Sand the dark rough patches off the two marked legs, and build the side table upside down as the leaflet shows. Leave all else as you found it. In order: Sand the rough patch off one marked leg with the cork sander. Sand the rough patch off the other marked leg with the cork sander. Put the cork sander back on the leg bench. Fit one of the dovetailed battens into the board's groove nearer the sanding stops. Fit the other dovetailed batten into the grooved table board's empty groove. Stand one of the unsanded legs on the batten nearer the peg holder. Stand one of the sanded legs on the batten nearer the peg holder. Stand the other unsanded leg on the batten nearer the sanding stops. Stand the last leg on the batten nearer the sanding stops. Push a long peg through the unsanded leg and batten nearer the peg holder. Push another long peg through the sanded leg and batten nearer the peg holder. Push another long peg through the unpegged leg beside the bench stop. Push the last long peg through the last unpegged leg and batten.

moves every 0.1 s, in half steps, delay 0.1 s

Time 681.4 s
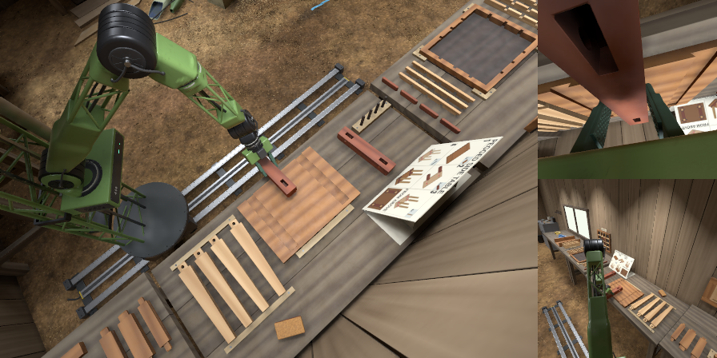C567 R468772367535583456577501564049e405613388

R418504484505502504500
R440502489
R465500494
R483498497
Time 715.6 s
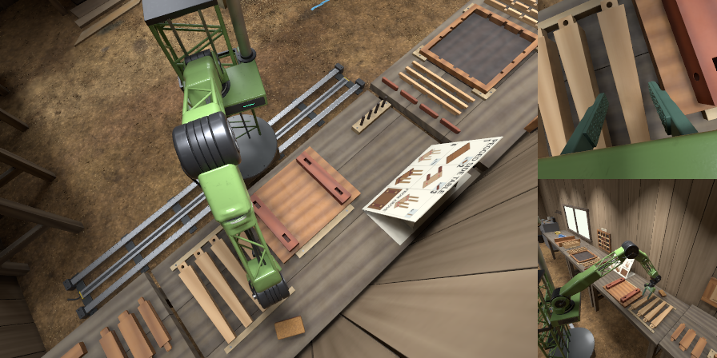C567 R455774279472587541582499558065e451633326

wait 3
R502500499
hold
hold
R500500500498500501500
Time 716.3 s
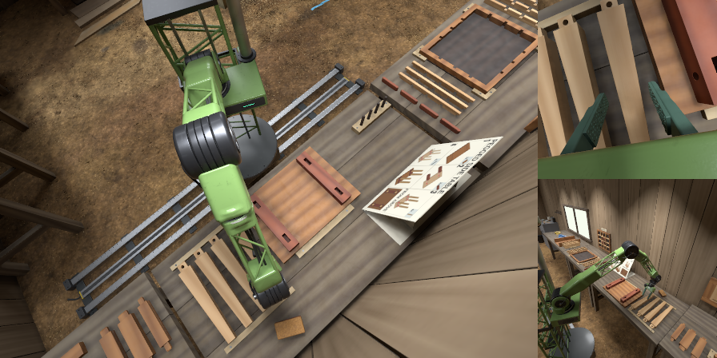C567 R456774279472587541582499558065e451633326

hold
R499504503
R496510505
R492520510
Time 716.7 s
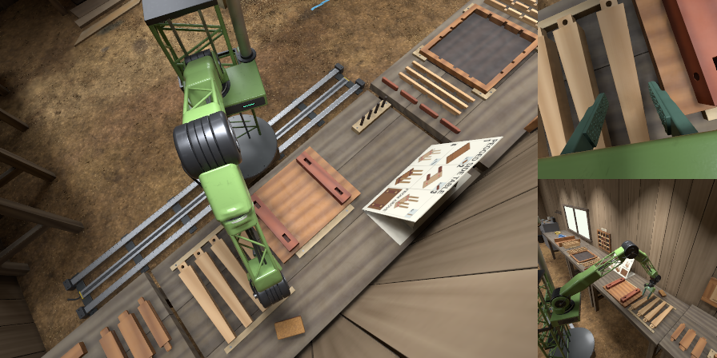C567 R456775279471587540582500558065e451633327

R488528515
R488534518
R488536518
R488534515
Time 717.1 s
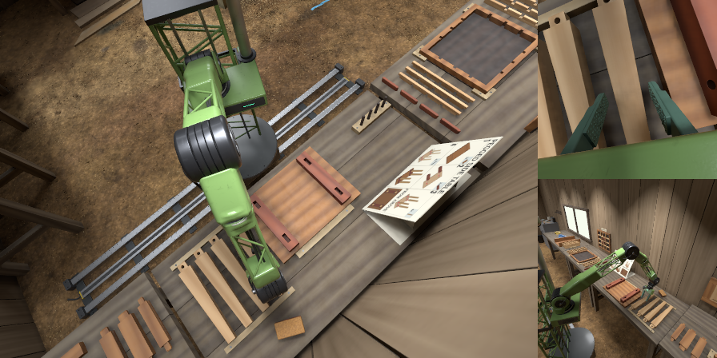C567 R453781283471587540582500558065e450635325

R490528514
R493520512
R497514507
R498508504
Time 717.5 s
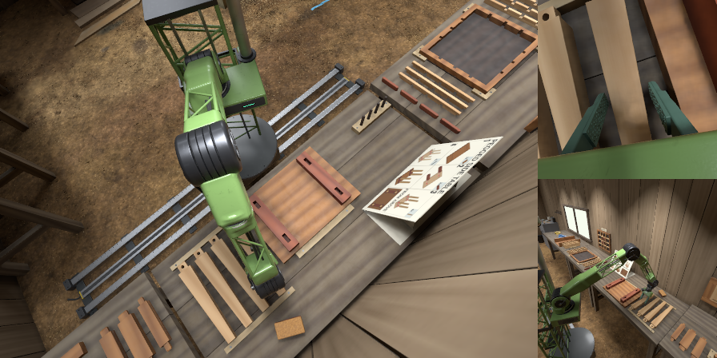C567 R451787285471587540582500558065e450637324

hold
hold
R500500500500500500460
R500500500501500502460
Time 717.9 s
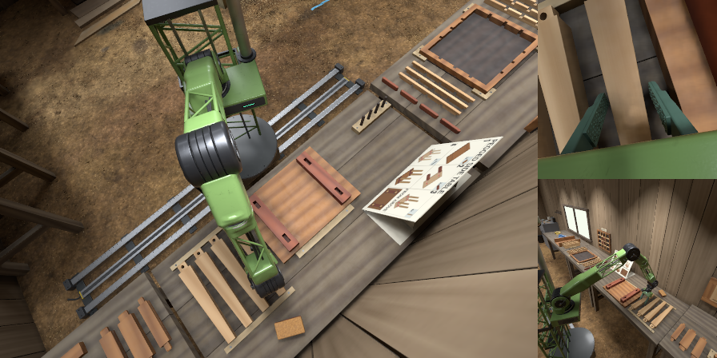C567 R451788286471587540582500558065e450638323

R500500500500500500460
R500502500500500500460
R500500500500500500490
R500500500500500500490
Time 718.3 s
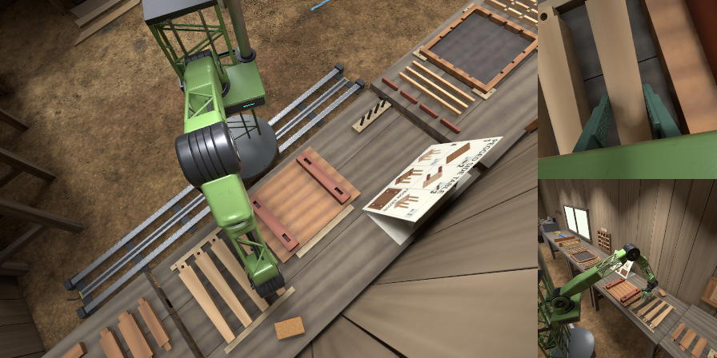C567 R451788286471587541582500558046e450638323

R500500500500500500490
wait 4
R500494500
R500484500
R503468501499496496500
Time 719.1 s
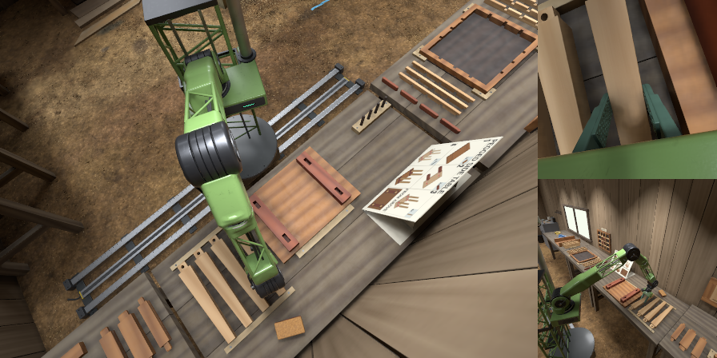C567 R451787286471587541582500558046e450638324

R506454501499494491500
R511438502498490487500
R518430505498486479500
R525428512498482475500
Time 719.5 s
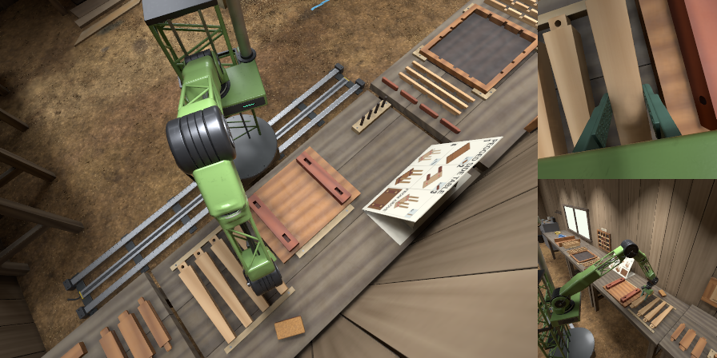C567 R453776286476589538578494563046e448630328

R531430518497480473500
R540434521496478472500
R543436525497478471500
R546440527497480471500
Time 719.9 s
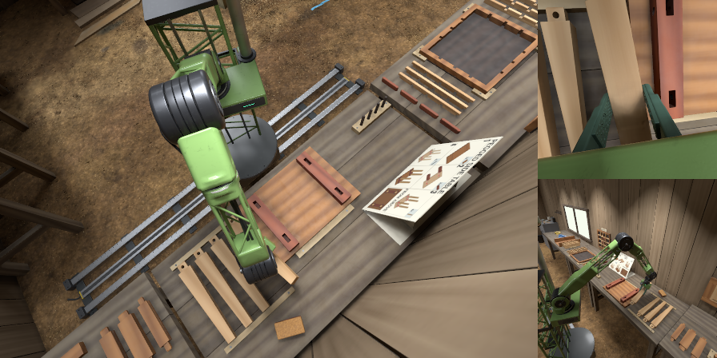C567 R460762290490594532564482575046e446615339

R548442529497480471500
R551444531497478471500
R552446533497478471500
R555448533497480471500
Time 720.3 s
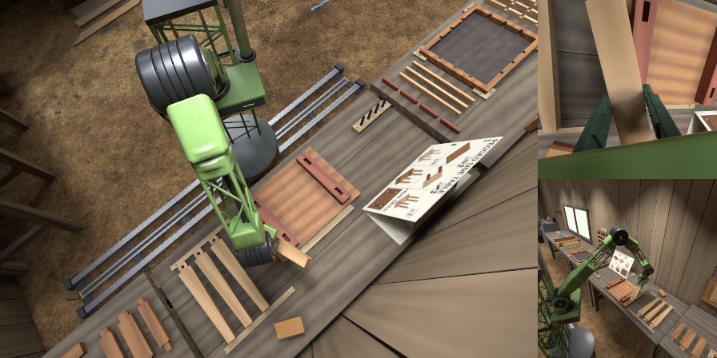C567 R471749297506596529545472584046e444603349

R555448536496480469500
R557450536496478469500
R559450538497478471500
R560454540497478471500
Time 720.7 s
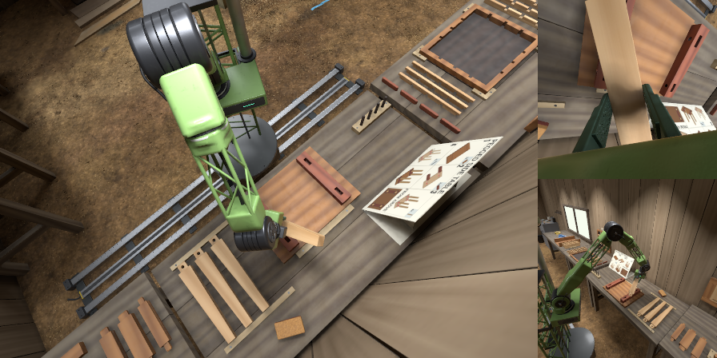C567 R483739304523593528524467591046e444594358

R561456541497478471500
R561458541497480471500
R562458540497480471500
R562460543497478471500
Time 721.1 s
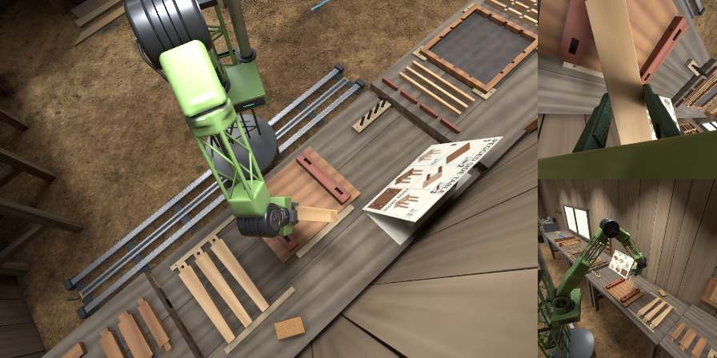C567 R497729313538588530501467594046e445589366

R563464545499478469500
R563466545499478469500
R564466547497478471500
R567472547497478471500
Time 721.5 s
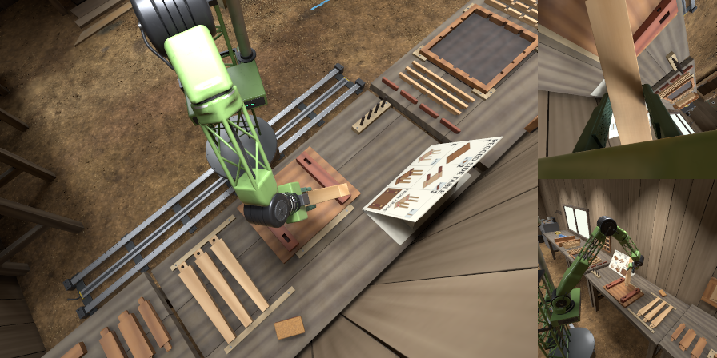C567 R510722323551578536478472593046e448586371

R564476547497478471500
R565482548497478471500
R565486548497478471500
R564498547499478469500
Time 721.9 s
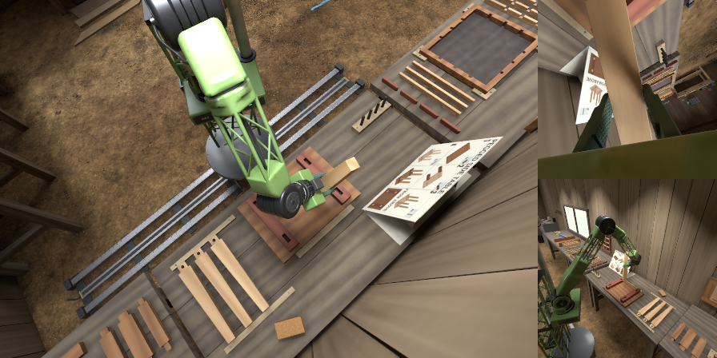C567 R525717333560568542458482589046e453585373

R560508544499480469500
R550522539499480472500
R538530532498482475500
R525532520500486481500
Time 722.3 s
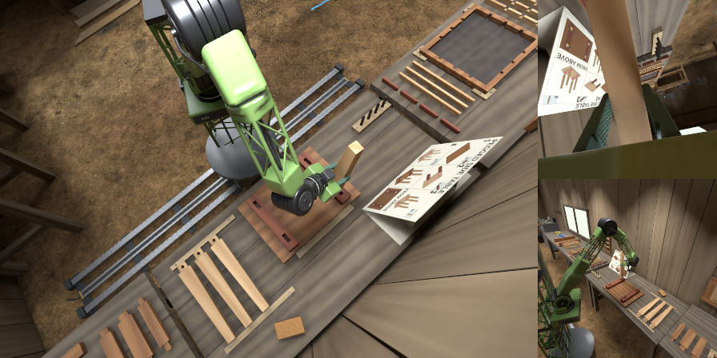C567 R537720343566555551442495581046e460590370

R513526513500490488500
R506514506498496494500
R501506502
hold
